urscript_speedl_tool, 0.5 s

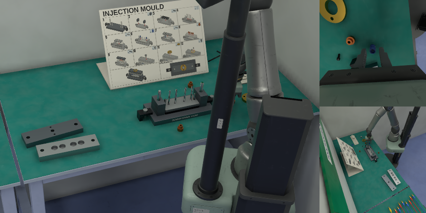R 330 1141 1520, 0 100 0, 9 0 -100, 32. Base. Camera 1173, 4 61 79, 100 -7 0

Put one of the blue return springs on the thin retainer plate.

speedl(in_tool([0.000, 0.000, 0.012, 0.00, 0.00, 0.00]), a=5)
rq_move(181)
set_base([0.000, 0.000, 0.000])
